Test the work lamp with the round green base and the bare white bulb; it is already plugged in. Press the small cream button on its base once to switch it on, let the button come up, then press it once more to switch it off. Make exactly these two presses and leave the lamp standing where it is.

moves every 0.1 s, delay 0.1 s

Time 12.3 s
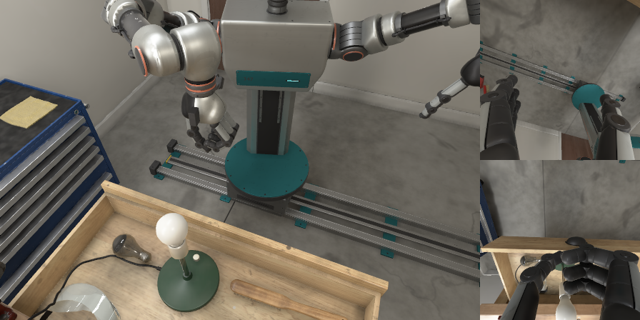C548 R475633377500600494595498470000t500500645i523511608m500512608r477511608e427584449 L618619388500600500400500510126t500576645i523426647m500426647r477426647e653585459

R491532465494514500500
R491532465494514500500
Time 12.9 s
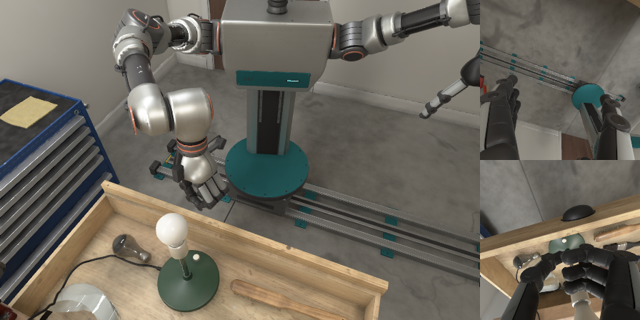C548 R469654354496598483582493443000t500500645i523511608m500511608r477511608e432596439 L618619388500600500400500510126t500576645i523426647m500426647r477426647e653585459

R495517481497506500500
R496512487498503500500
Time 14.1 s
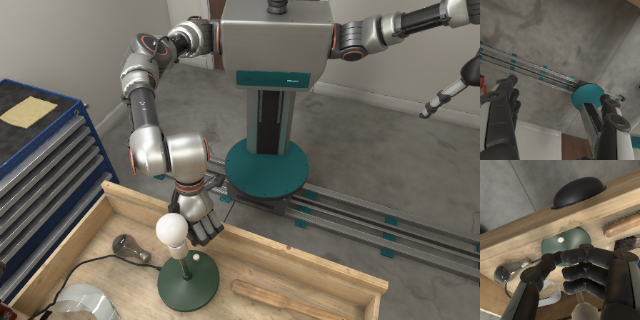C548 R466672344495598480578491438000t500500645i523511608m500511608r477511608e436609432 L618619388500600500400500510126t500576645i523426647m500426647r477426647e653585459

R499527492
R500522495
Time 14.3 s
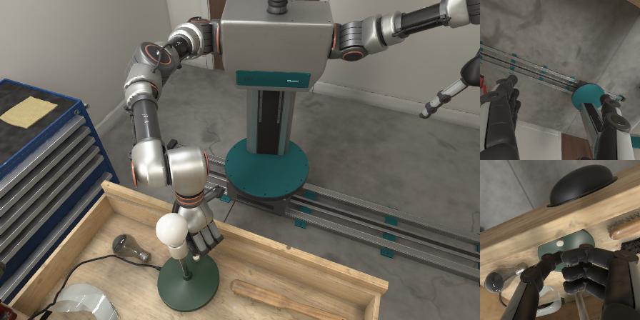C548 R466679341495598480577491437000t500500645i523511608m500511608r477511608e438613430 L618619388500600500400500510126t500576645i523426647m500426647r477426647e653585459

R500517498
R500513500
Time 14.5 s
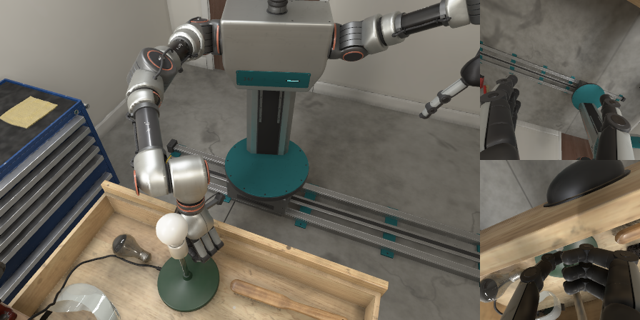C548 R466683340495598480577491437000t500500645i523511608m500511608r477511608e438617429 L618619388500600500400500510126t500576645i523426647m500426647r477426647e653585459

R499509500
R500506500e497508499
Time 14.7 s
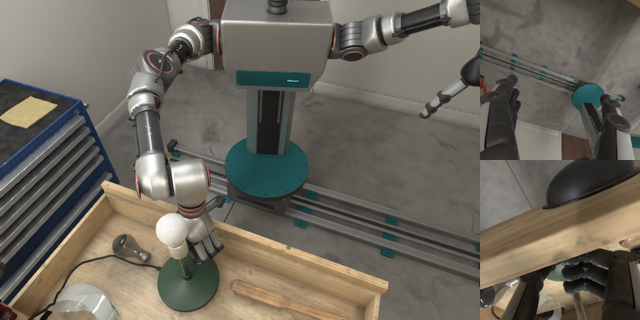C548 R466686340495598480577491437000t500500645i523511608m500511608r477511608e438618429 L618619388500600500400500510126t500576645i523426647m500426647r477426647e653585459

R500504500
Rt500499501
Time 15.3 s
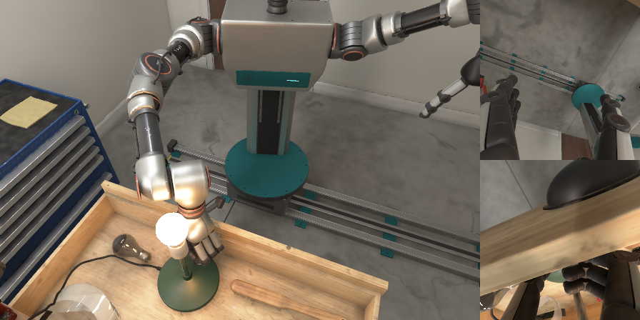C548 R466686341495598479577490437000t500502644i523511608m500511608r477511608e437620429 L618619389500600500400500510126t500576645i523426647m500426647r477426647e653585459

R500495499
R500492500t500496502
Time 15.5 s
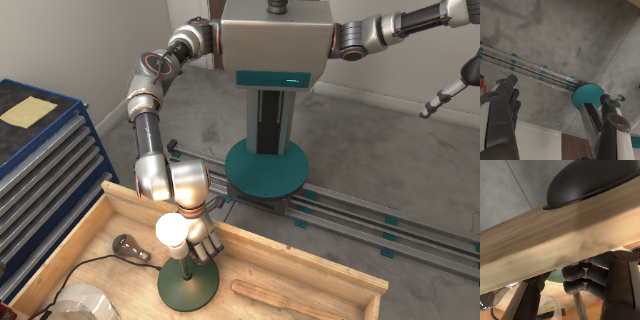C548 R466686340495598479577490437000t500502644i523511608m500511608r477511608e437620429 L618619388500600500400500510126t500576645i523426647m500426647r477426647e653585460

R500491500t500496502
R500494500t500499500
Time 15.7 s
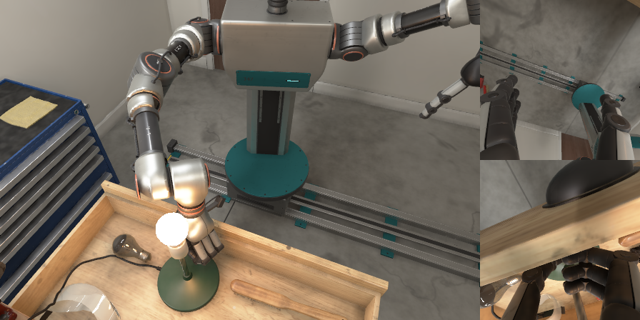C548 R466684340495598479577491437000t500500646i523511608m500511608r477511608e437619429 L618619388500600500400500510126t500576645i523426647m500426647r477426647e653585459

Rt500501499
R500502500
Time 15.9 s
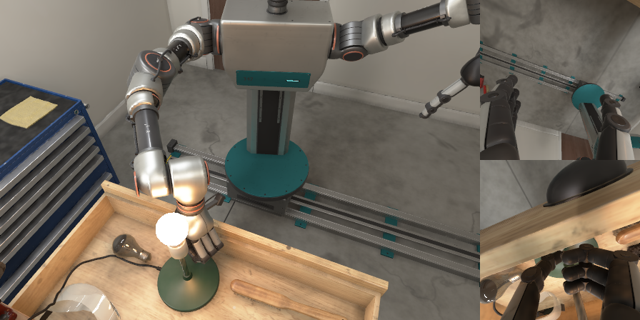C548 R466683340495598479577491437000t500498646i523511608m500511608r477511608e438618429 L618619388500600500400500510126t500576645i523426647m500426647r477426647e653585459

R500505500
R500508500
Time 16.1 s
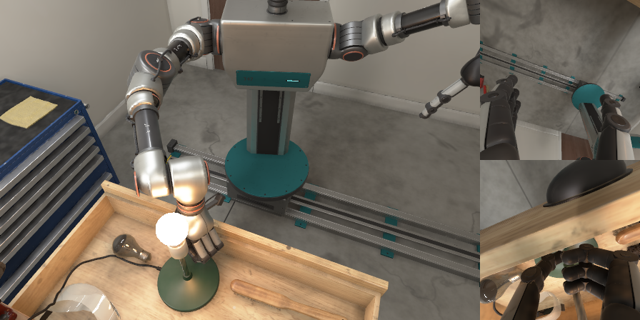C548 R466683340495598479577491437000t500499646i523511608m500511608r477511608e438618429 L618619388500600500400500510126t500576645i523426647m500426647r477426647e653585459

R500508500
R500506500
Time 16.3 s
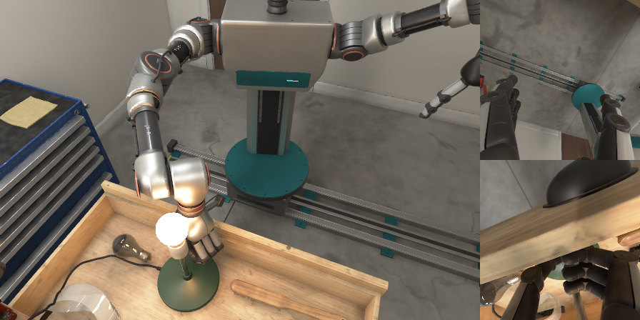C548 R466685340495598479577491437000t500500645i523511608m500511608r477511608e437619429 L618619388500600500400500510126t500576645i523426647m500426647r477426647e653585459

R500505500
R500505500
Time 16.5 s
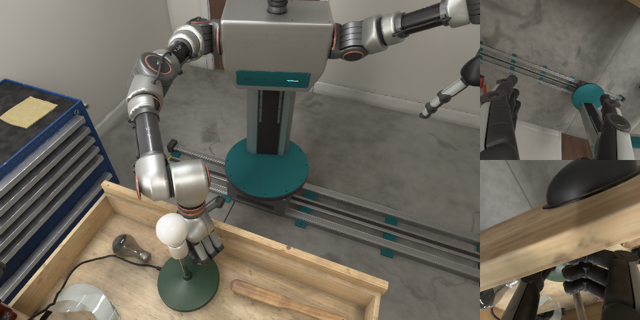C548 R466686340495598479577491437000t500500645i523511608m500511608r477511608e437620429 L618619388500600500400500510126t500576645i523426647m500426647r477426647e653585459

hold
hold
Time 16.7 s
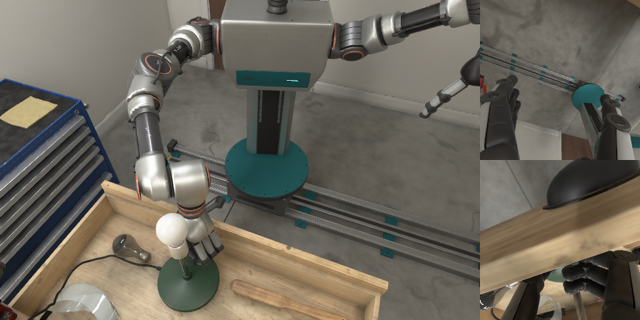C548 R465686341495598479577491437000t500502644i523511608m500511608r477511608e437620429 L618619389500600500400500510126t500576645i523426647m500426647r477426647e653585459

Rt500497502
R500502499
R500498499t500496502
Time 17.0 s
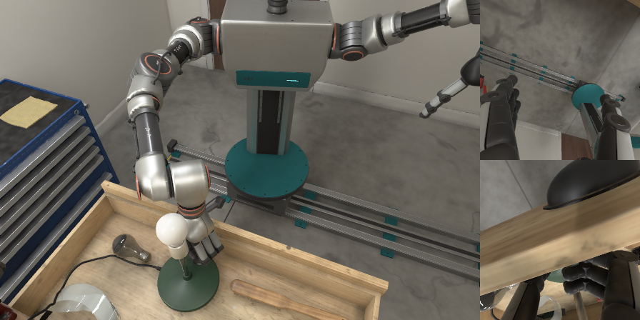C548 R465686341495598479577490437000t500502644i523511608m500511608r477511608e437620429 L618619389500600500400500510126t500576645i523426647m500426647r477426647e653585459

R500493500t500496502
R500485501t500496502
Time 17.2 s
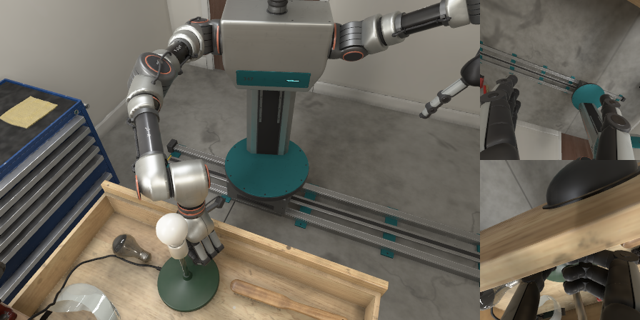C548 R466685340495598479577491437000t500501644i523511608m500511608r477511608e437620429 L618619388500600500400500510126t500576645i523426647m500426647r477426647e653585460

R500478503t500498501
R501471507t500501500
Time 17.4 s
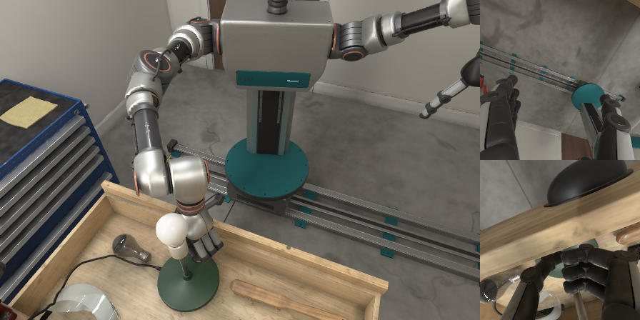C548 R465681341495598479577491437000t500499646i523511608m500511608r477511608e437618429 L618619388500600500400500510126t500576645i523426647m500426647r477426647e653585459

R501465512
R500461520
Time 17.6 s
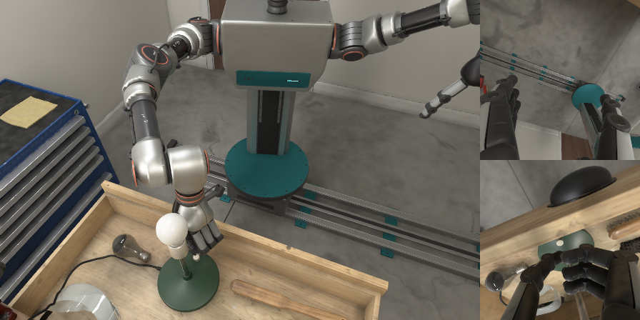C548 R466675343495598479577491437000t500499646i523511608m500511608r477511608e436614430 L618619388500600500400500510126t500576645i523426647m500426647r477426647e653585459

R500459526
R501460531
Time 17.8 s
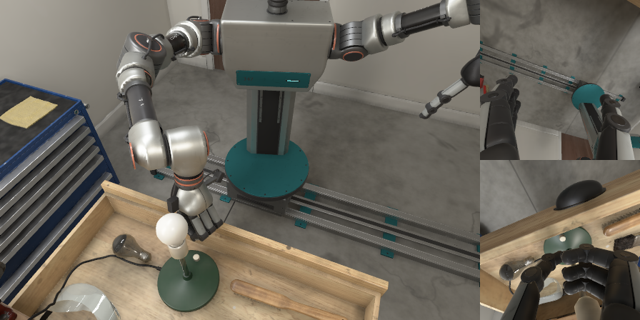C548 R466666348495598479577491437000t500500645i523511608m500511608r477511608e433608433 L618619388500600500400500510126t500576645i523426647m500426647r477426647e653585459

R502462533
R502465536
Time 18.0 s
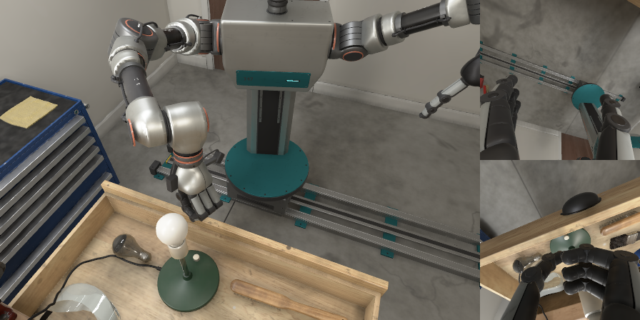C548 R466657355495598479577490437000t500500645i523511608m500511608r477511608e428601438 L618619388500600500400500510126t500576645i523426647m500426647r477426647e653585459

R502467537e483473523
R501471534e486477522
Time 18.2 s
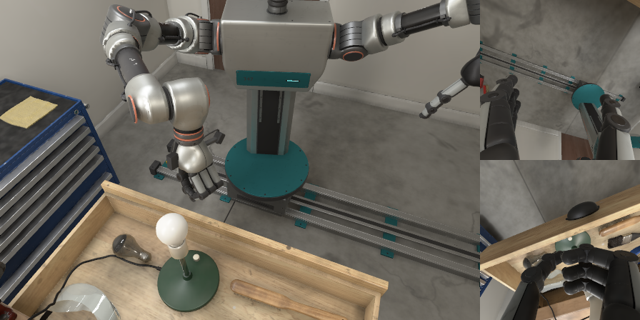C548 R466650362495598478577490437000t500500645i523511608m500511608r477511608e424595443 L618619388500600500400500510126t500576645i523426647m500426647r477426647e653585459

R501477529e489483518
R501484522
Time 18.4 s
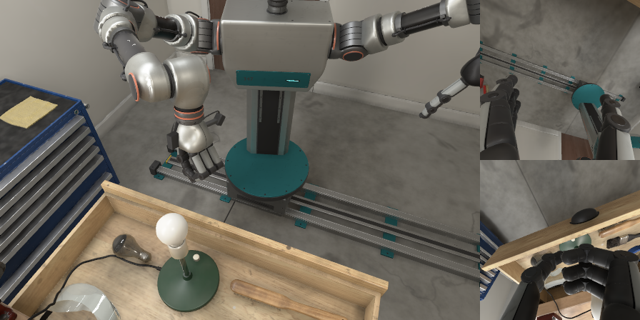C548 R467643370495597478577490437000t500500645i523511608m500511608r477511608e421589448 L618619388500600500400500510126t500576645i523426647m500426647r477426647e653585459

R500489515
R500495508
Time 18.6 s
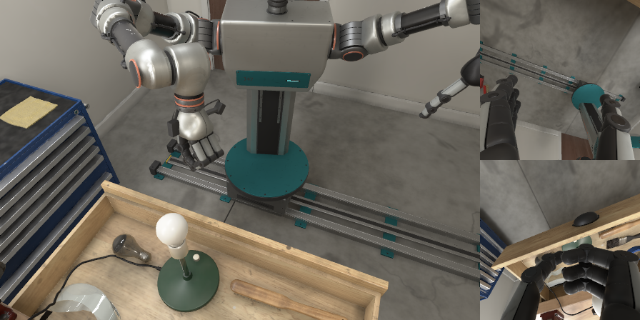C548 R467640374495598479577490437000t500500645i523511608m500511608r477511608e418587451 L618619388500600500400500510126t500576645i523426647m500426647r477426647e653586459

hold
hold
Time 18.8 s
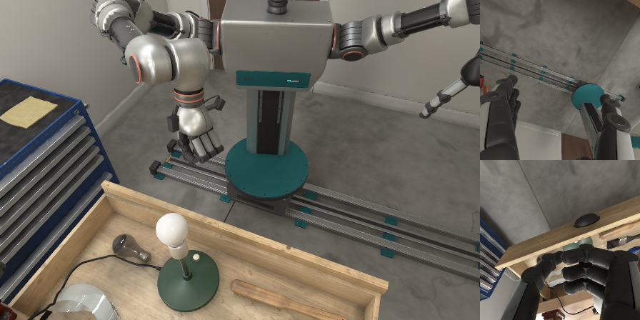C548 R467639375495598479577490437000t500500645i523511608m500511608r477511608e418586452 L618619388500600500400500510126t500576645i523426647m500426647r477426647e653585459

hold
hold
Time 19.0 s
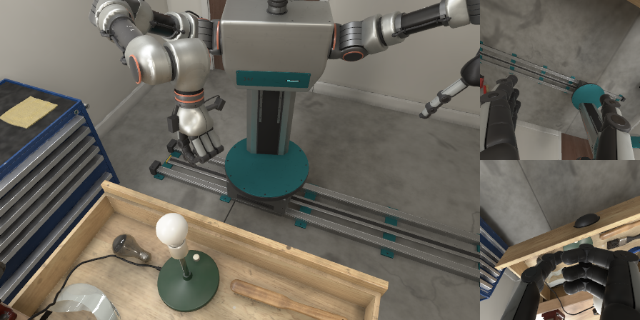C548 R467640375495598479577491437000t500500645i523511608m500511608r477511608e418586452 L618619388500600500400500510126t500576645i523426647m500426647r477426647e653585459

R500499500
hold
R500500500
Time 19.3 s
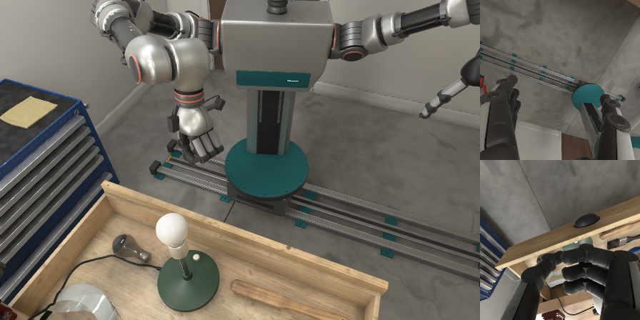C548 R467639375495598479577491437000t500500645i523511608m500511608r477511608e418586452 L618619388500600500400500510126t500576645i523426647m500426647r477426647e653585459

hold
hold
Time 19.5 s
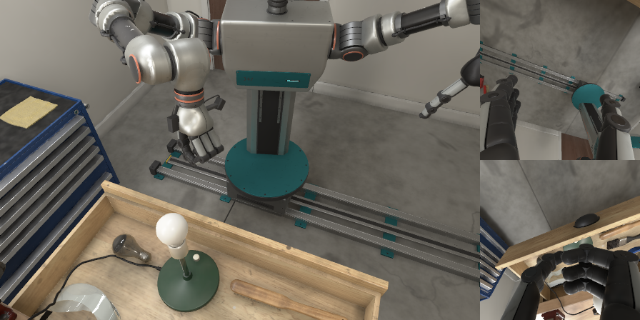C548 R467639375495598479577491437000t500500645i523511608m500511608r477511608e418586452 L618619388500600500400500510126t500576645i523426647m500426647r477426647e653585459

hold
hold
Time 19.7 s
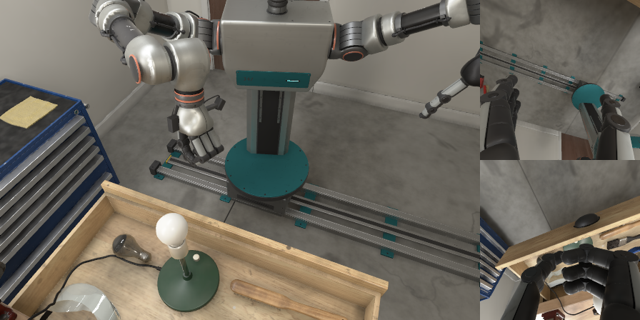C548 R467639375495598479577491437000t500500645i523511608m500511608r477511608e418586452 L618619388500600500400500510126t500576645i523426647m500426647r477426647e653585459

hold
hold
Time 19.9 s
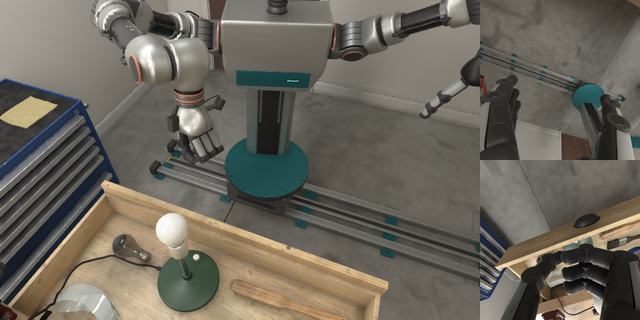C548 R467639375495598479577491437000t500500645i523511608m500511608r477511608e418586452 L618619388500600500400500510126t500576645i523426647m500426647r477426647e653585459

hold
hold
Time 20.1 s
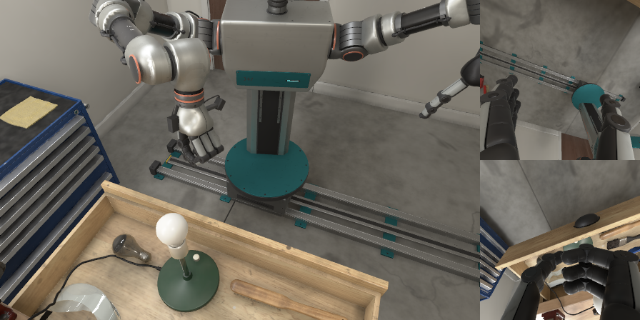C548 R467639375495598479577491437000t500500645i523511608m500511608r477511608e418586452 L618619388500600500400500510126t500576645i523426647m500426647r477426647e653585459

done
